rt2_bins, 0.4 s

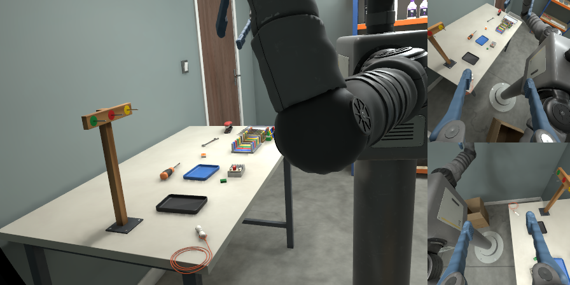R 320 -192 511, 8 79 -60, 99 -10 0, 124. L 294 247 548, 10 -75 -66, -98 -20 8, 124. Camera 235 966 513, 22 -94 -26, -98 -20 -9

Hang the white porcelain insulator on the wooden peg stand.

0 153 167 77 116 128 158 82 128 128 128 128 128 128 0
